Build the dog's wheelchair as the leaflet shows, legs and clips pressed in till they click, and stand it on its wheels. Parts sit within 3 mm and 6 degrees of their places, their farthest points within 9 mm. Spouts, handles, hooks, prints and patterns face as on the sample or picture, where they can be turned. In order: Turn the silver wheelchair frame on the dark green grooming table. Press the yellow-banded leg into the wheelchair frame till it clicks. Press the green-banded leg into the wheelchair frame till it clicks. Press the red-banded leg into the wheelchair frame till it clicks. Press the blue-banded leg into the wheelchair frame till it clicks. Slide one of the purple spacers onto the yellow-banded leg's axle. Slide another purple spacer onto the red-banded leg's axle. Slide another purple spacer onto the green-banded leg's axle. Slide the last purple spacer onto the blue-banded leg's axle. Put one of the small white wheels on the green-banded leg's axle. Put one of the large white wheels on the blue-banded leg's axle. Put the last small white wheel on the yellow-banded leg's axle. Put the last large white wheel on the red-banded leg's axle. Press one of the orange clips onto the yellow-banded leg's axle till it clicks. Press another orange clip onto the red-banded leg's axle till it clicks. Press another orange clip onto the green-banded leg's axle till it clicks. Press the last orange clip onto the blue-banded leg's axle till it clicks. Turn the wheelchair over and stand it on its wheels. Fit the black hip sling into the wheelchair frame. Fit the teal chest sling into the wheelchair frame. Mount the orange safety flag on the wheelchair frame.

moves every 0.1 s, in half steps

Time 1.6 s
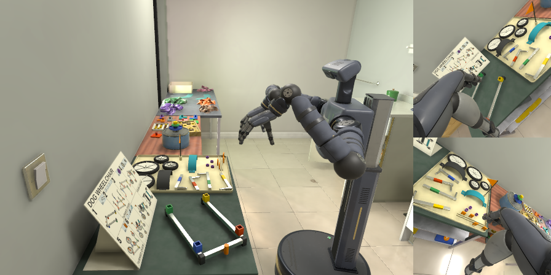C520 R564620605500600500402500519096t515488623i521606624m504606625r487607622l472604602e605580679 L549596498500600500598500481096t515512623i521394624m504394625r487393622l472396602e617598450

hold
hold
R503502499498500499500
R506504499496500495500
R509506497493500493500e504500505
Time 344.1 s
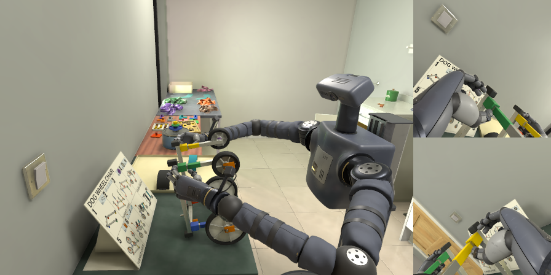C520 R477605509482503402403480517036t515521625i523572626m506572625r490540566l479539560e567616605 L480605449474503596595520525037t515479624i523428625m506427625r490460566l478461560e580619363

R499502502497502476500 L500504500506500477500
R498502499499500477500 L499502497506498477500
R500502500499500477500 L500502500504498476500
R500502500497500476500 L500502500504500476500
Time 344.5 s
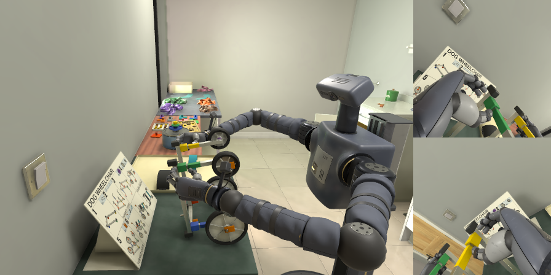C520 R477605509482504402402498518036t515521625i523572626m506572625r490540566l479539560e567601606 L480605448473503596596502527037t515479624i523428625m506427625r490460566l478461560e580602362

R501500498494500467500 L500502500508500467500
R502500497491502450500 L500502500512498450500
R501498498490502440500 L502498501515498440500
R501498503490502433500 L503498499516498434500e501408527
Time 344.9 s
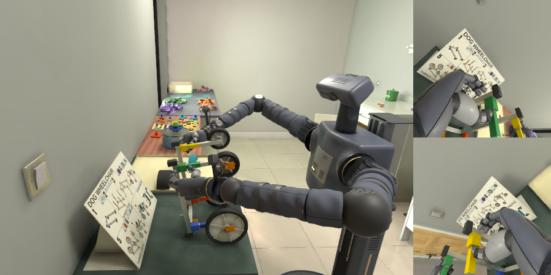C520 R477605509483503402409537517036t515521625i523572626m506572625r490540566l479539560e567582603 L480605449474503597589462525037t515479624i523428625m506427625r490460566l478461560e580583364

R499498502488504429500e504420466 L501500498516498431500e497442522
R498498499488504429500e497460476 L497500498517496429500e492478516
R497504501488504422500e488488482 L497500501518496428500e483504510
R497500501487504423500e480510486 L499500502518496428500e475520512
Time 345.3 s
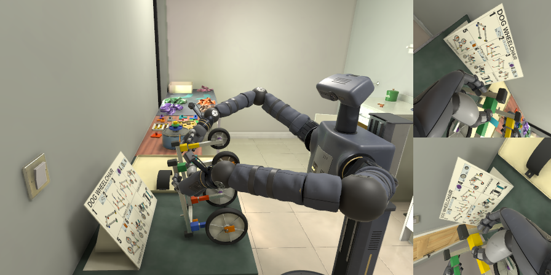C520 R477605509482504402443581513036t515521625i523572626m506572625r490540566l479539560e567571598 L480605448473504596555419519037t515479624i523428625m506427625r490460566l478461560e578577368

R500502500487502426500e471526485 L500502500520498429500
R500502500486502428500e465536484 L500502500520498429500e463522523
R500500500486502428500e460542477 L501498503520498429500e456538526
R500502500486502428500e457548471 L500502500520498429500e453546531
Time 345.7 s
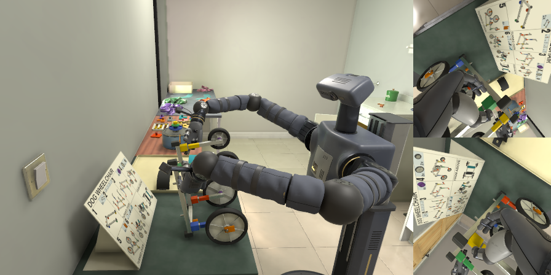C520 R477605509482504402496600505036t515521625i523572626m506572625r490540566l479539560e560579594 L480605448473504596504400505037t515479624i523428625m506427625r490460566l478461560e570582373

R500502500488502439500e463544470 L500502500516500441500e460540531
R501500498494500467500 L502502501507500468500
R503498499
hold
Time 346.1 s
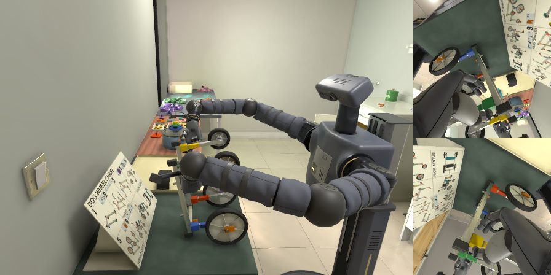C520 R477605509482504402518598501036t515521625i523572626m506572625r490540566l479539560e555584589 L480605449473504596482402500037t515479624i523428625m506427625r490460566l478461560e565587377

L503498499
R499502497 L501500503502502501500
R499502487500494500500 L498502513
R500500478500492500500e484514484 L499502526500504500500
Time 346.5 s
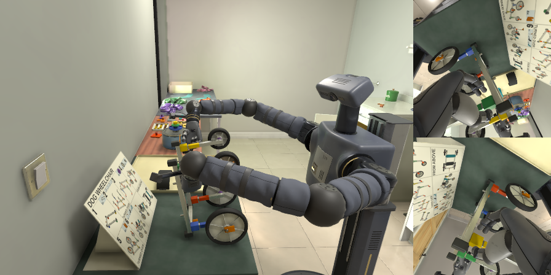C520 R477605507485504401518598501036t515521625i523572626m506572625r490540566l479539560e554584588 L480605451474504597483401499037t515479624i523428625m506427625r490460566l478461560e564587377

R499500477e486514485 L499500530500504500500
R497502479499498502500e489510488 L497500529
R496500481e491508489 L496500524
R499500484t500505500i500495500m500495500e493510493 L496500517t500495500i500505500m500505500e493510507
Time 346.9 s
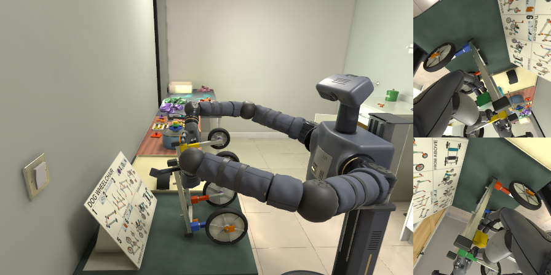C520 R477606503486503401517599501036t515522625i523572625m506572625r490540566l479539560e551587586 L479605456476504597483401499036t515479624i523428625m506427625r490460566l478461560e562587380

R500500493e495508497
Rt500505500i501495500m500495500e497510501 Li500505500m500505500
Rt500505500i501494500m500495500 Lt500496500i500505500m500505500
Rt500505500i500494500m500495500 L502500501t500496500i500505500m500505500
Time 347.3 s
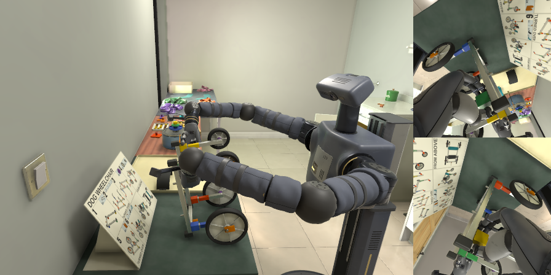C520 R477606502486503401517599501023t515527625i524565626m506565626r490540566l479539560e551589585 L479605457476504597483401499024t515473624i523434625m506434625r490460566l478461560e561588381

Rt500500499i500494500m500495500 Lt500496500i500505500m500505500
Lt500501500i500501500m500501500
Rt501515496i499493498m500494497r500500499l500500499 Lt501487496i499506498m500506497r500500499l501500499
Rt503531489i498487495m499488494r500500497l500500497 Lt503472489i498513495m500513494r500500497l501500497
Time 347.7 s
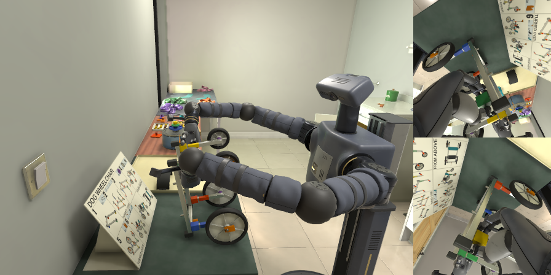C520 R477606502486503401517599501019t515528624i524562626m507562625r490540565l479539559e551589585 L479605457476504597483401499020t515471624i523437625m506436625r490460566l479461559e561588381

Rt505543480i497480491m499482490l501500497 Lt505460481i497520492m499519490
Rt505539482i497481492m499482491r500500497 Lr500500497l501500497
R500500500t503531487i497485494m499486493r500500497l501501497 Li498520492m499520491r500500497l501500497
Rt504534485i497483493m498484492 Lr500500497
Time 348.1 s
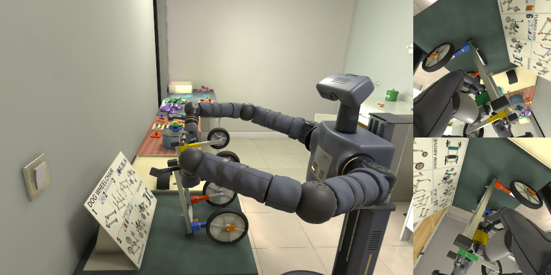C520 R477605502486503401517599501018t515530624i524563625m507563625r490540562l479539556e551589585 L479605457476504597483401499018t515470624i523437625m505437625r490460562l480461555e561588381

Rt504535485r500500497l500500498 Lr500500497l500500498
Rt503529489i498485495m498487494r500500497l500500498 Lr500500497l500500498
Rt503531487i497484494m498486493l500500498
Rt504534485i497483493m498484492r500501497l500501498
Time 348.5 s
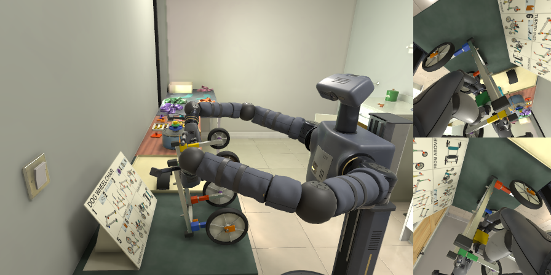C520 R477605502486503401517599501018t515530624i524563625m506563625r491540558l479540553e551589585 L479605457476504597483401499018t515470624i524437625m505437625r491460559l479461553e561588381

Rt503529489i497485495m499487494l500501498 Li497520492m500519490r499499498l500499499
R500498500 L500498500502500501500
R504494501499500504500r499501499l500501499 L504494501501500506500
R510486500499500509500i498485494 L510486500500500510500r500499499l500499499
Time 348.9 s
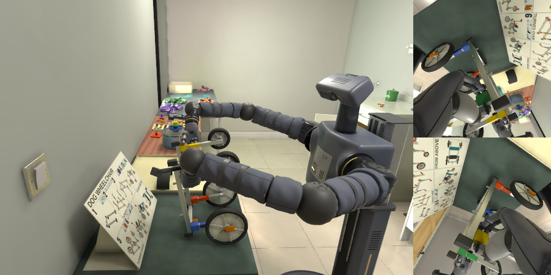C520 R477605502486503401515599501018t515530624i523563626m506563625r490541556l478541551e551589586 L480605457476503597485401499018t516470624i524437625m507437625r490459557l479460552e562588380

R516476499500498514500 L516474499499500516500
R522468500500498522500t504530488i498483494m500485493r500502499l500501500 L523464499500500522500
R526462501498500528500t504534485i498482493m500483492 L529460500499500526500r500498499l500499499
R530462501499500530500t505537483i497480492m499481491 L529458500499500530500
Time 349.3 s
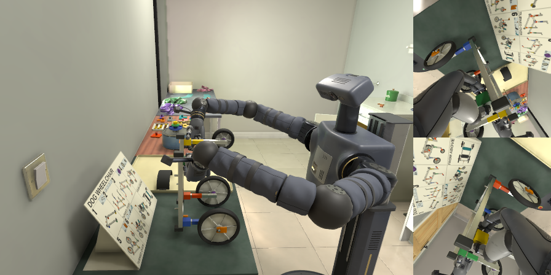C520 R482598502486499401497600500018t515530624i524563625m507563625r490543556l478542551e555587591 L485598457476500597503400500018t515469624i524437625m507436625r490458556l478459551e567587375

R532464503497500532500t505539481i497479491m499480490 L529464500499500533500
R530472501497500532500 L530470501499500533500
R529478500499500530500t507538482 L530476501499500530500
R529482500499500530500 L530480499499500530500
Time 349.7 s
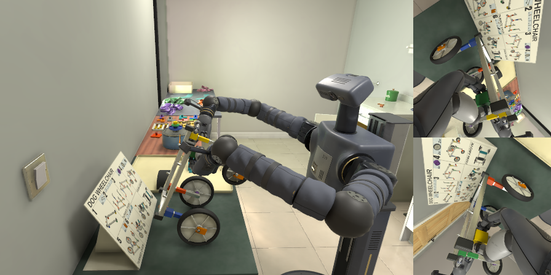C520 R488592502487495401473596499017t514531624i526562625m511564625r490543556l478542551e562588599 L491592457476495597527404502017t512469623i524437625m508435625r490457556l478458550e574587368

R530484501497500532500 L529486500499500533500t508464482m497522489
R532488503499502533500t508538482m494478489 L530488501499500533500e530504477
R532490503499502533500 L532490500499500530500e532500478
R530492501499500530500 L532492500499502530500
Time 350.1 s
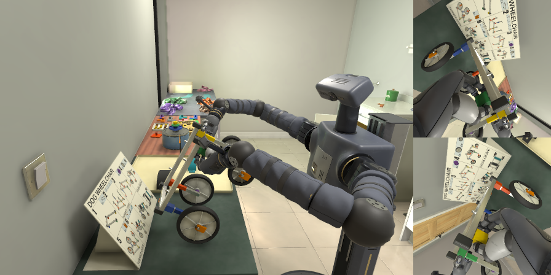C520 R495590503489490401450587497017t517530624i525563625m505562625r490543556l478542551e568589606 L497589458478491597550414503018t515470624i523437625m501437624r490457556l478458550e581587362

R529494500499500530500m499481490 L530496501499502530500
R528500502499500533500 L529502500500500532500t505462481i497521491m504518491
R529508503499500533500 L529506500499500533500
R529512503499500530500 L529512500499502530500
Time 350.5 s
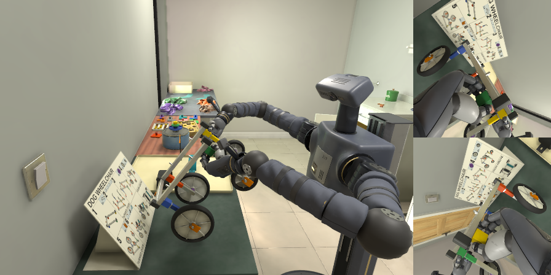C520 R501591503491487401431572497017t519530624i525563625m504561625r490543556l478542551e574592610 L503591458481487597570428504017t518470624i523436625m505438624r490457556l478458550e587590358

R525514502498500525500 L524514500499502523500t502462481
R516510501498500518500t501539481m502483491 L516512499500500514500
R507504500 L507504500502500508500
R504500501501500503500
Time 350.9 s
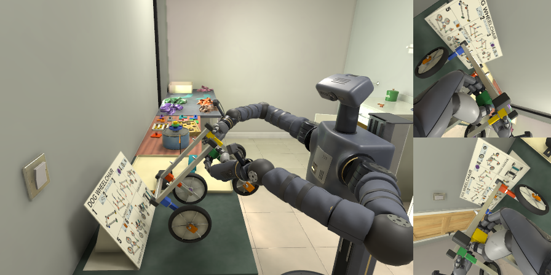C520 R504593503492485401424565496017t520530624i525563625m508561624r490543556l478542551e577594613 L506593458483485597576435504017t518470624i523436625m505438624r490457556l478458550e590593356

hold
R502498501t498539481i495478491m497484492 Lt500463482m500517492
hold
hold
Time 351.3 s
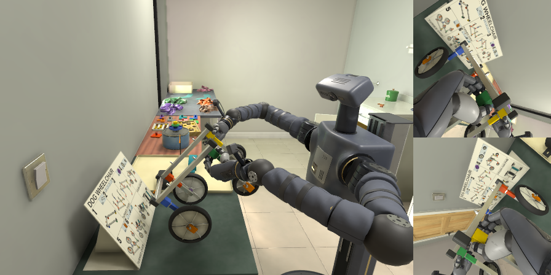C520 R504593503492486401424565497017t519530624i525563625m505561624r490543556l478542551e577594613 L506593458483485597576435504017t518470624i523436625m505438624r490457556l478458550e590593356

hold
hold
hold
R506502502500500507500t498539481 L506502499499500504500t499462482
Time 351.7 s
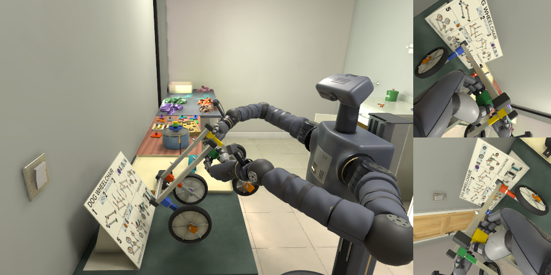C520 R504593503492485401424565497017t519530624i524563625m504561624r490543556l478542551e577594613 L506593458483485597576435504017t518470624i523436625m505438624r490457556l478458550e590593356

R509508501500500510500 L510506500499500509500
R514516500500500514500 L514514500500500514500
R519522501498500521500 L518522498501500520500
R521528502499500523500t497539481 L520530499499500523500
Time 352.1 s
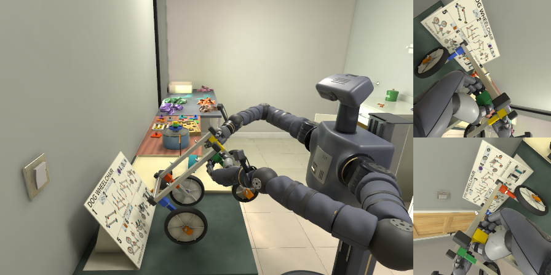C520 R507598503493484402417556497017t519530624i524563625m504561624r490543556l478542551e579596614 L509597458484484597583445504018t517470624i523436625m505438624r490457556l478458550e592594355

R523532501499500526500 L522532500499500526500t498463482
R525538502499498526500 L525534502499502526500
R523540501499498526500 L525538502500502524500
R523538499500500524500 L522540500499500523500
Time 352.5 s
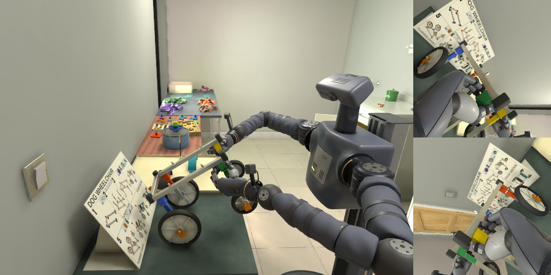C520 R511606503497482402409540496017t518530624i524563625m504561624r490543556l478542551e582607616 L514606458488482598592460504017t517470624i522436625m505438624r490457556l478458550e595605353

R522542500500500524500t496539481m501484492 L520542499499500523500
R520544499499500523500 L519544501499502523500
R519548501499500523500 L519546501500502522500
R521552502499500526500 L521552502500500524500
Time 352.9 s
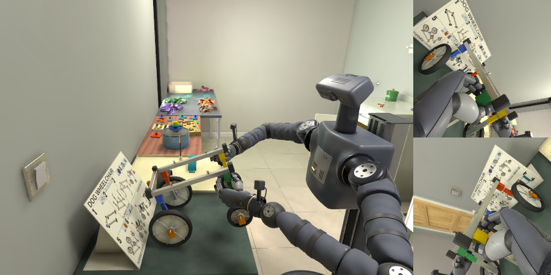C520 R516617503500482402403524496017t517530624i525563625m506562625r490543556l478542551e586624615 L518616458492482598597476504018t515470624i523437625m505438625r490457556l478458550e599622354

R523560501499500526500 L523560501501500527500
R523560501499500526500 L522562500500500524500
R521552502499500523500 L520552499500500522500
R516540501499502516500 L514540500500500517500
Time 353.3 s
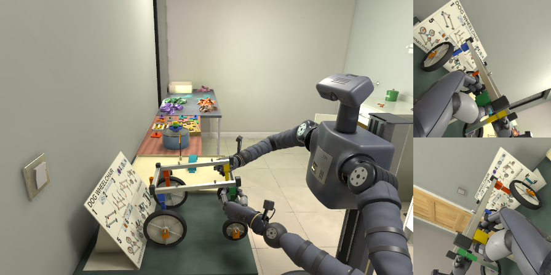C520 R521629504503481402400507496017t515530624i525563625m506563625r490543556l478542551e595642611 L523629459495481598600493504018t514470624i523437625m505437625r490457556l478458550e607640359

R508522503499502509500 L507520500
hold
hold
R500500500501500503500 L500502500501500503500
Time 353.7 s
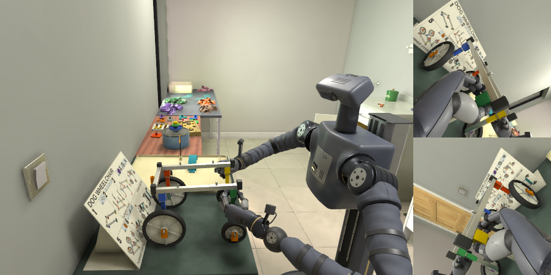C520 R521631504503481402400505496017t515530624i525563625m506563625r490543556l478542551e598645610 L523631459495481598600496504018t514470624i523437625m505437625r490457556l478458550e609643360

R500504500 L501506498
R502508501499500504500 L501508498501500503500
R502512501500500507500 L502510501501500506500
R502510501 L502510501501500506500
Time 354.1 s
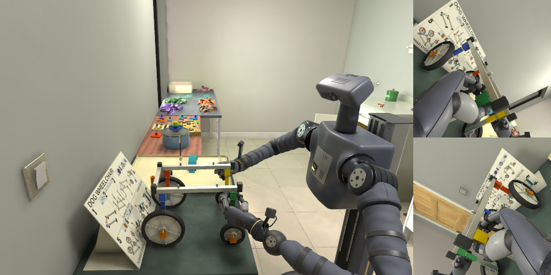C520 R521633504504482402400501496017t515530624i525562625m506563625r490543556l478542551e598647609 L524633459496480598600499504018t514470624i523437625m505437625r490457556l478458550e610645361

R502508501499500504500t498530488i496484494m499486494 L501510498499500504500t500471488i499516495m500514494
Rt499511497i499494498m500495498 Lt500490497i500505498m500505498
Rt500499500i500501500m500501500 Lt500501500i500499500m500499500
Rt500498500i501502500m500502500 Lt499502500i499498500m500498500
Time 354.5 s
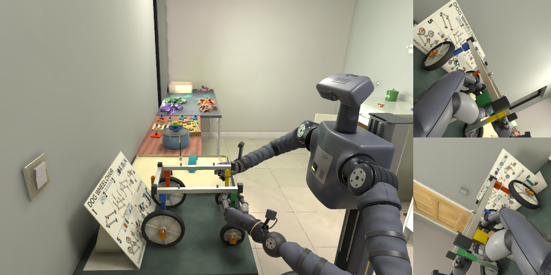C520 R521634504504481402400500496021t516528624i525564626m506564625r490543556l478542551e599648608 L524634458496481598600500504021t514472624i524436625m505436625r490457556l478458550e610646361

Rt500497500i500503500m500503500 Lt499502500i499497500m500497500
Rt500496500i500504500m500503500 L500500500t499503500i499496500m500496500
R501500503t500490500i500511500m500511500r500498504l501498503 Lt500511500i500489500m500490500r500502504l500501503
R500502510i499511500m500509500l500499503 L501502491t501509500i501492500r500501503
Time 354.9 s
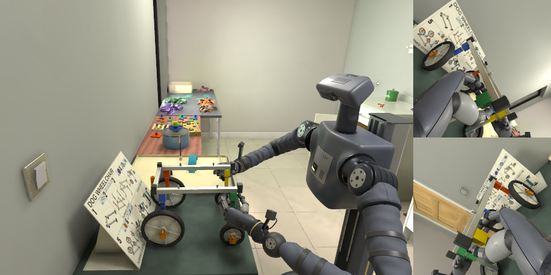C520 R521634504504481402400500496036t515521624i525572626m506572625r490542558l478541553e599648608 L524634458496481598600500504036t514479624i523428625m505428625r490458558l478459552e610646361

R498504521t500494500m500506500r500498507l500499504 L502504479t501506500m501494500r500502507l501502506
R498506535i499501500r500500504l500499502 L500506464r500500504l501501503
R500508546r500500502l501498504 L503508453i500499500r500500504
R500508539r500500502e521486515 L503508461r500500502l500500502
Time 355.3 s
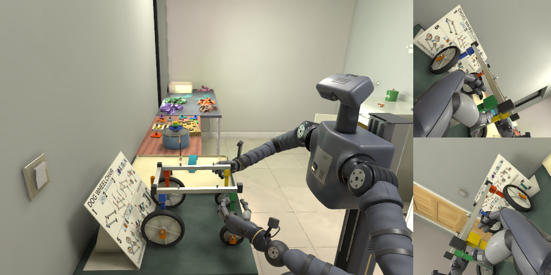C520 R521636512504481402400500496043t515518624i524576626m506575625r490541562l479539557e602644612 L524635450496481598600500504042t514482624i524425625m506425625r490459563l479460556e614642358

R499504526t500501500 L501504474r500500502
R498502513r500500502l500500502 L499502487r500500502
Rr500500502 Ll500500502
Lr500501501
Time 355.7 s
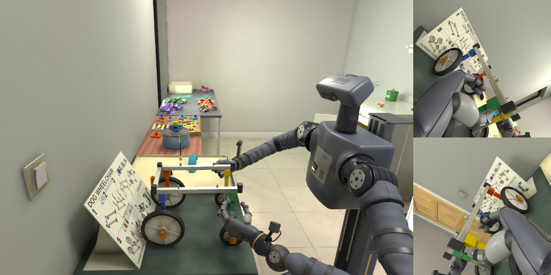C520 R521636515504481402400500496042t515518624i524576626m506575625r490541565l478539559e604643613 L524636447496481598600500504043t514482624i524425625m506425625r490459565l478461559e615640357

hold
Ll501500501
hold
R500496500503502499500 L501496498497498501500
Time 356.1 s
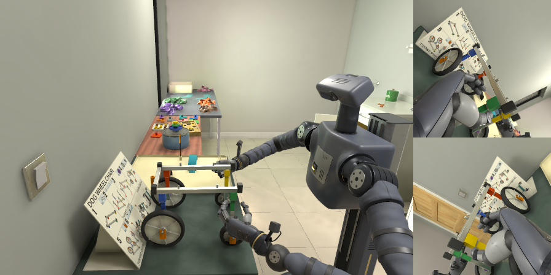C520 R521636515504482402400500496042t515518624i524576626m506575625r490541566l478539559e604643613 L524636447496481598600500504043t514482624i523425625m506425625r490460566l479461560e615640357

R499490502506504499500 L499490497494496498500
R496478502511510498500 L497480493488490497500
R491464503518516498500 L494466491481486496500
R491454503524518497500 L493460488475482495500
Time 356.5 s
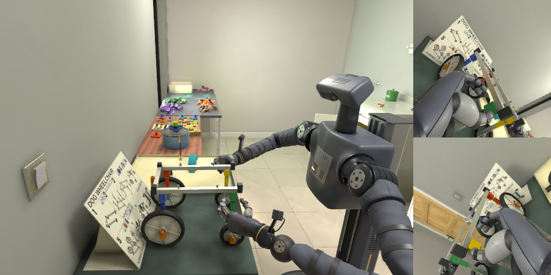C520 R519630515495492400400501505042t515518624i524576626m506575625r490541566l478539559e604638615 L523631446487493599599499513043t514482624i523425625m506425625r490460566l479461560e616635354

R489452505528520495500 L492456487473480494500
R487454505529518496500 L491454489472482495500
R486458507531516497500 L489454488470484494500
R486462510533514498500e480436511 L490456483470484494500
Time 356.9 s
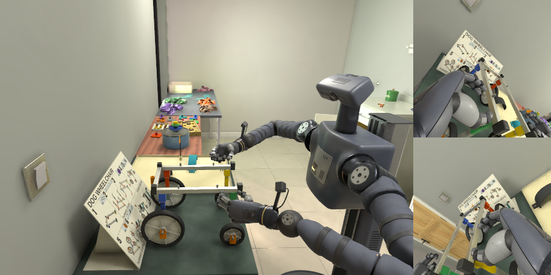C520 R516622517481516403402501519042t515518624i524576626m506575625r490541566l478539559e599621620 L520622443474515595596499527043t514482624i523425625m506425625r490460566l479461560e615620350

R487466513533510498500 L491458482468484493500
R488472514534506499500 L491460482468488493500
R486476517536502500500 L489460480467492495500
R487478523534498499500 L487464477466496494500
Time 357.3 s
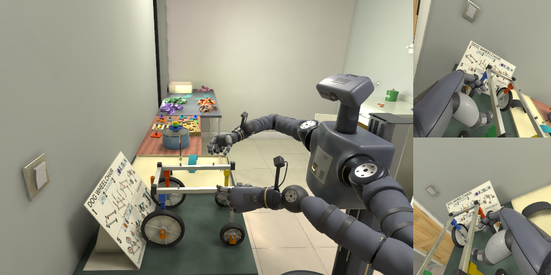C520 R512617521478541411403496522042t515518624i524576626m506575625r490541566l478539559e595613621 L518614438467540586594502535043t514482624i523425625m506425625r490460566l479461560e613611349

R491478530534496499500 L488464472466500494500
R498474542536494498500 L490464464466506494500
R501464552535492495500 L493464457467512495500
R503456563533492494500 L495460451469514496500
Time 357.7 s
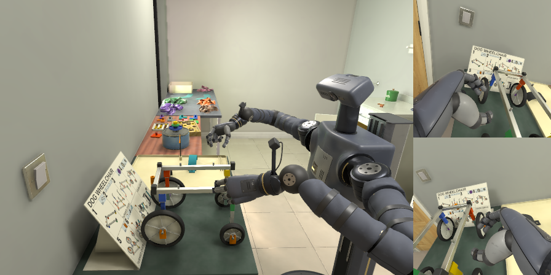C520 R512611531483563424402494517042t515518624i524576626m506575625r490541566l478539559e596607621 L516607429474562574596505529043t514482624i523425625m506425625r490460566l479461560e609608349

R502450572533490491500 L496456442470516494500
R497454578530486489500 L498456436471518492500
R492462582528480490500 L500460432470518491500
R488472581526476494500 L502472429471520492500
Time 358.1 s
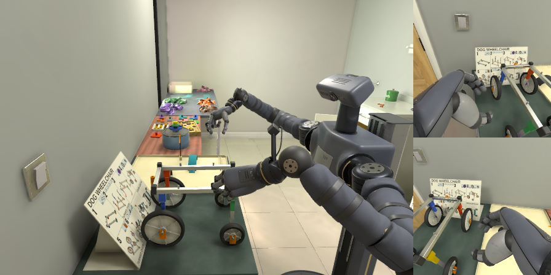C520 R512602550496579439400498504042t515518624i524576626m506575625r490541566l478539559e595604621 L516598413487578561599505515043t514482624i523425625m506425625r490460566l479461560e605605350

R483482578522474496500 L502488426474524492500
R485490565518476498500 L502504429480524491500
R488494545514482500500 L502512443485520494500
R492498526509488501500 L500512464492514497500
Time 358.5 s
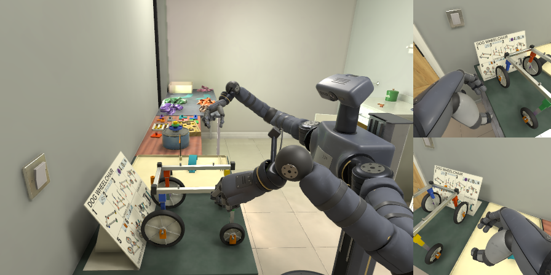C520 R509600563507586450401500487042t515518624i524576626m506575625r490541566l478539559e591604620 L517600399501586551600500498043t514482624i523425625m506425625r490460566l479461560e603604351

R497500512 L501506484496506499500
hold
L502500501500500500500
hold
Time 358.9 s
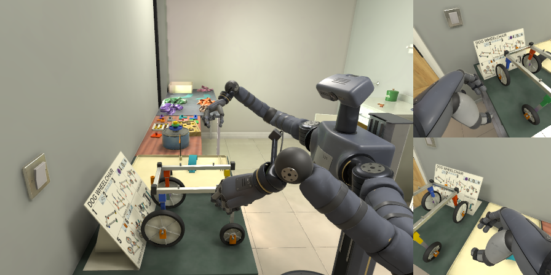C520 R509600564507587450401500486042t515518624i524576626m506575625r490541566l478539559e590604620 L517600398502586550600500496043t514482624i523425625m506425625r490460566l479461560e603605351

hold
B503500495
B512500481
L496500502 B523499463
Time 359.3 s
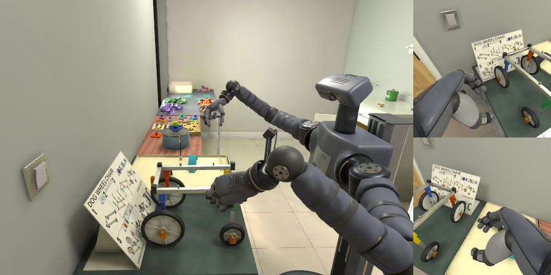C520 R510600568505587450400499490042t515518624i524576626m506575625r490541566l478539559e591604621 L512600402503586550600501493043t514482624i523425625m506425625r490460566l479461560e598605351

R492504504 B530499451
L490504508 B531499452
B525499462
B513500478
